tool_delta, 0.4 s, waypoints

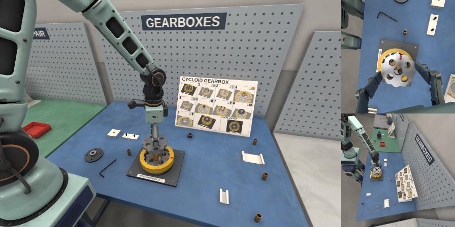R -82 451 491, -6 100 -1, -16 0 99, 105. Base. Camera 584, -2 54 84, 100 3 0

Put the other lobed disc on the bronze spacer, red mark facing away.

R499488512501500500490 B500500500
